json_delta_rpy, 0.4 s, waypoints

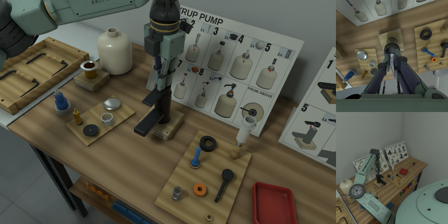R 774 -128 184, 0 0 -100, -12 -99 0, 8. Camera 384 -428 589, 56 39 -73, 62 -78 5

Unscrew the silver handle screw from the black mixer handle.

{"arm": {"position": {"x": 2.2, "y": -6.2, "z": 0.1}, "rotation": {"roll": -0.4, "pitch": -0.1, "yaw": 52.9}, "grip": 0.00}}
